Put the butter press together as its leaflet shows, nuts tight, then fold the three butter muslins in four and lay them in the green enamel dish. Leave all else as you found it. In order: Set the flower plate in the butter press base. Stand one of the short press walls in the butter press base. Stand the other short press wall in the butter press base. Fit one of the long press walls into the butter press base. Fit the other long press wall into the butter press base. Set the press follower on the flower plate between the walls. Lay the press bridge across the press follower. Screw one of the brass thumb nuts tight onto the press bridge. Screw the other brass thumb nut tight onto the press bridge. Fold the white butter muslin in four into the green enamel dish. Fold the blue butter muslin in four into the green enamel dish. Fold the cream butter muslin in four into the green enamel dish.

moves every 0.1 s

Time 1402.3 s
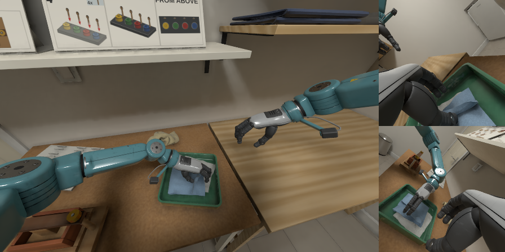C538 R550577328480598504404480518045t515517624i521576625m504576625e609495272 L509621317534594498406534506044t515483625i521424625m504424625e416562281 E488538

L498503490
L500502490
L502501491
L504500491
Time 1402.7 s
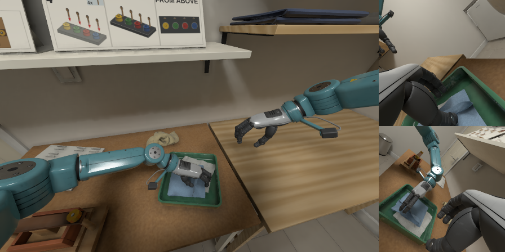C538 R550577328480598504404480518045t515517624i521576625m504576625e609495272 L509622313534594498406534506044t515483625i521424625m504424625e414562280 E488538

L505500491
L506500493500500499500
L507500494
L508499495500500498500
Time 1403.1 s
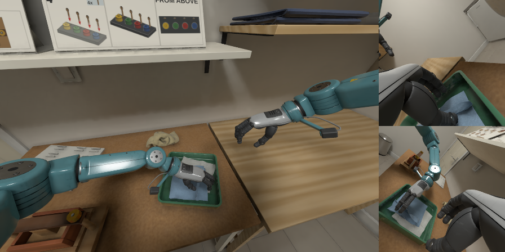C538 R550577328480598504404480518045t515517624i521576625m504576625e609495272 L511622309534594498406535506044t515483625i521424625m504424625e414562280 E488538

L509498497500500498500
L509498497499500498500
L508499498499500498500
L507499499500500498500e504502501
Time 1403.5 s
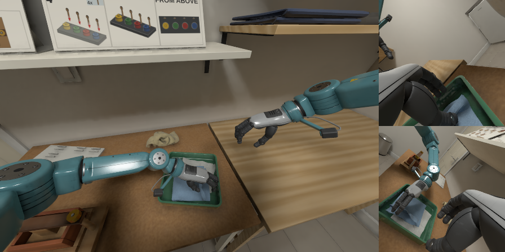C538 R550577328480598504404480518045t515517624i521576625m504576625e608495272 L515621308537593497407537506044t515483625i521424625m504424625e416564281 E488538

L507499499500500498500e504501501
L506499499500500498500e504502500
L505500499e503503500
L504500500500500499500e502503500
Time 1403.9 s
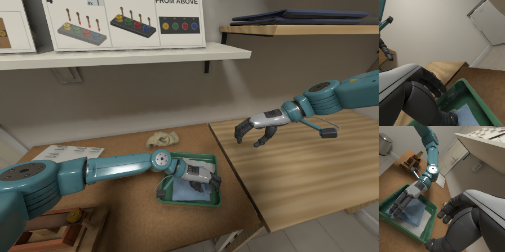C538 R550577328480598504404480518045t515517624i521576625m504576625e609495272 L517621308540592497408540506044t515483625i521424625m504424625e417565281 E488538

L503500500500500499500e502502500
hold
hold
hold
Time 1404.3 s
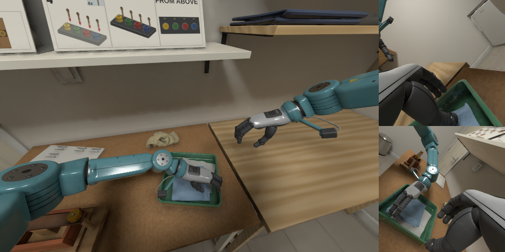C538 R550577328480598504404480518045t515517624i521576625m504576625e609495272 L518621308540591497409540506044t515483625i521424625m504424625e418565281 E488538

hold
hold
hold
Le499512496
Le498522491
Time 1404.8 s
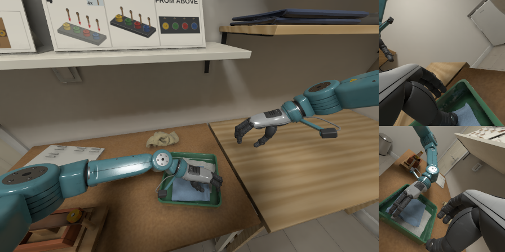C538 R550577328480598504404480518045t515517624i521576625m504576625e609495272 L518620308540591497409540506044t515483625i521424625m504424625e417567280 E488538

Le500526489
Le502526488
Le504527487
Le506527486
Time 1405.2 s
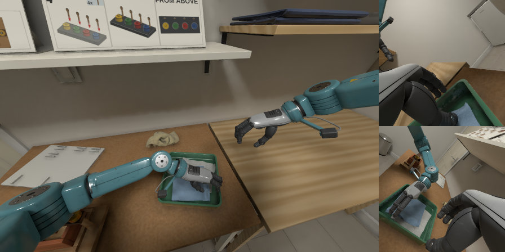C538 R550577328480598504404480518045t515517624i521576625m504576625e609495272 L518620308540591497409540506044t515483625i521424625m504424625e418578275 E488538

Le509528485
Lt500497500i500502500m500501500e512527484
L500501499t500494500i500505500m500505500
L499500500500500500500t500494500i500505500
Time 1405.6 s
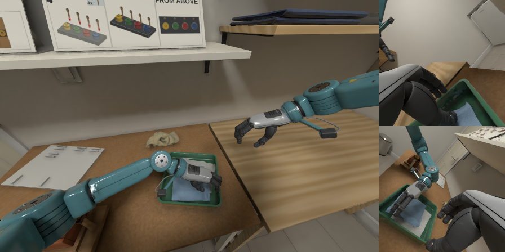C538 R550577328480598504404480518045t515517624i521576625m504576625e608495272 L518620308540592498409540506037t515479625i521427625m504426625e419582273 E488538

L500500500i500504500m500505500
Lt500496499m500501500
L500500500t500496499i500503500m500501500
Lt499500500i500501500m500501500
Lt500502500e497490505
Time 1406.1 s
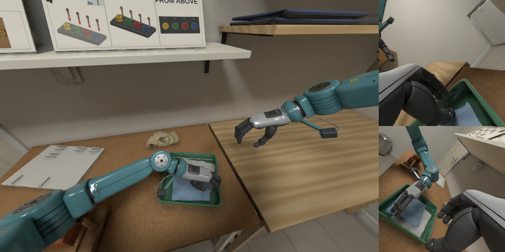C538 R550577328480598504404480518045t515517624i521576625m504576625e608495272 L518620308540592498409540506030t515475624i521431625m504430625e419582273 E488538

Li500499500e494478512
Lt500501500e494471515
Le497471513
Le499472512
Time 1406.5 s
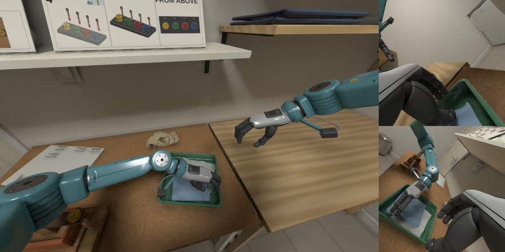C538 R550577328480598504404480518045t515517624i521576625m504576625e608495272 L518620308540592498409540506031t515476624i521430625m504430625e417572278 E488538

Le501474511
Le503477510
Le504478508
Le505480507
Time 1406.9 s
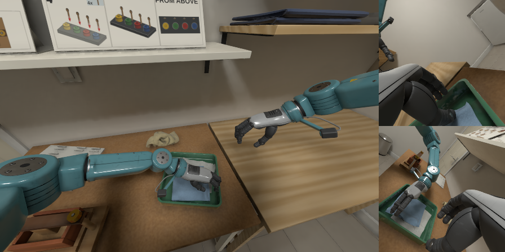C538 R550577328480598504404480518045t515517624i521576625m504576625e609495272 L518620308540592498409540506031t515476624i521430625m504430625e418562282 E488538

Le504485505
hold
R500500500
hold
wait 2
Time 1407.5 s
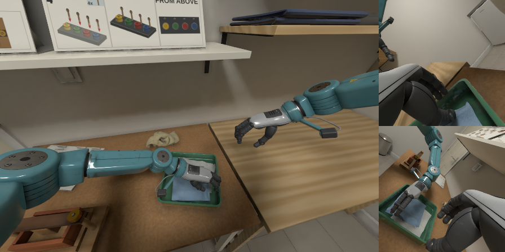C538 R550577328480598504404480518045t515517624i521576625m504576625e609495272 L518620308540592498409540506031t515476624i521430625m504430625e419558284 E488538

R500495500e501497499 L501495499e496511494
R500487499e501490497 L501486499e494524483
R500479498501500500500e501482496 L500479500501500500500e498530475
R500475499e500479496 L499476501e505527472
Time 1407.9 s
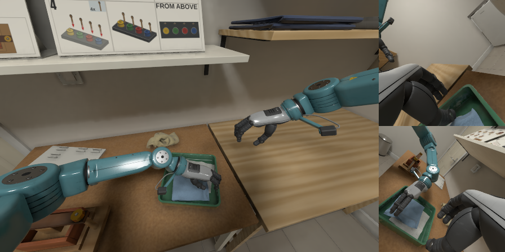C538 R550576329480598504404480518045t515517624i521576625m504576625e609495272 L518619310540591498409540507031t515476624i521430625m504430625e417570279 E488538

R500476500e499479498 L499477501e511522473
R500480501e499482500 L499481501e516516475
R500488501499500500500e500486503 L499488501e519512477
L500496501500500500500e516513483
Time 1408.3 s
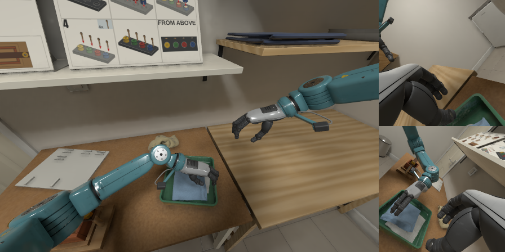C538 R549577333480598504404480517045t515517624i521576625m504576625e607496276 L517620314540592498409540507031t515476624i521430625m504430625e423586272 E488538

R500501501 Le508509492
hold
hold
hold
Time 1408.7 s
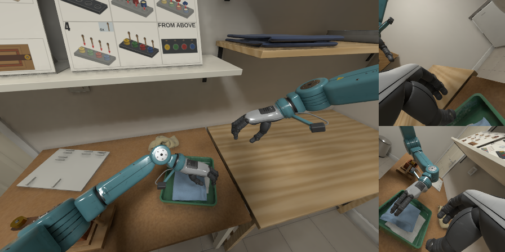C538 R549578334480598504404480518045t515517624i521576625m504576625e607497277 L517621314540592498409540506031t515476624i521430625m504430625e425589271 E488538

B500498500
L500500500 B500490500
B500476500
B500462500
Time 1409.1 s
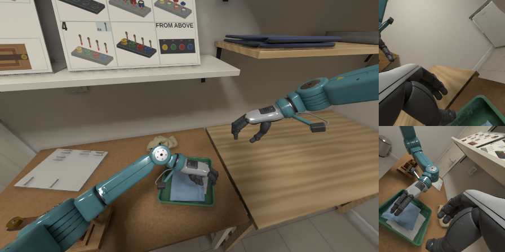C538 R549577334481598504404480518045t515517624i521577625m504576625e608497277 L517620314541591498409541507031t515476624i521430625m504430625e426589271 E488538

B500451500
B500444500
B500442501
B500445501
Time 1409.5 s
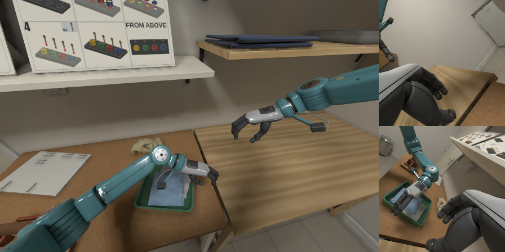C538 R549578334480598504404480518045t515517624i521576625m504576625e607497277 L517621314540592498409540506031t515476624i521430625m504430625e424589271 E488538

B500452500
B500462500
B500475500
B500490500
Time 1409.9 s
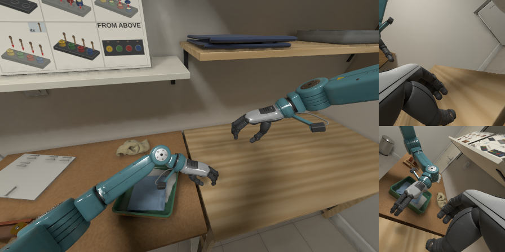C538 R549578334480598504404479518045t515517624i521576625m504576625e607497277 L516621314540592498409540506031t515476624i521430625m504430625e424589271 E488538

hold
hold
hold
hold
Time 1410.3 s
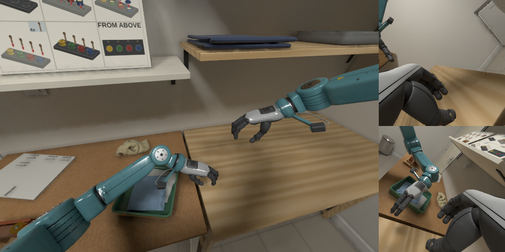C538 R549577334480598504404480518045t515517624i521576625m504576625e608497277 L517621314540592498409540507031t515476624i521430625m504430625e425589271 E488538

hold
hold
L499499500500499500500t500499500i500501500m500501500
L498498501500497500500t500497500i500503500
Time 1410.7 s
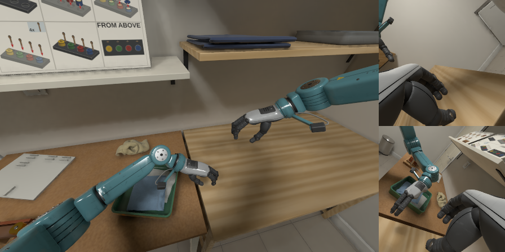C538 R549577334480598504404480518045t515517624i521576625m504576625e607497277 L517620314540592498409540506031t515476624i521430625m504430625e424589271 E488538

L496497501500496500500t500499500i500501500
L495496501500495500500t500496499i500503499m500501499
L494495502500493500500t500501500i500499500m499500500
L492495503500492500500
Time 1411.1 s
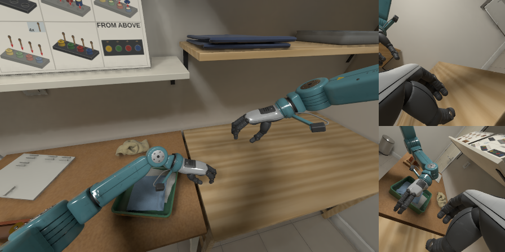C538 R549577334480598504404480518045t515517624i521576625m504576625e607497277 L514619315540592501408540499026t515473624i521433625m504432625e421589269 E488538

L491494503500491500500m500499501
L489493504499490501500
L487492505499489501500
L485492506500488500500
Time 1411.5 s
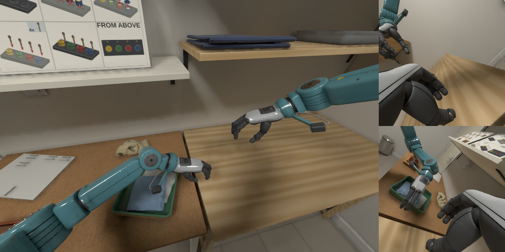C538 R549577334480598504404480518045t515517624i521576625m504576625e607497277 L510616317538592506409539485029t515475624i521431625m504431625e415589267 E488538

L483492506500487500500
L481493506500487501500
L481494507500487501500
L480495507500487500500
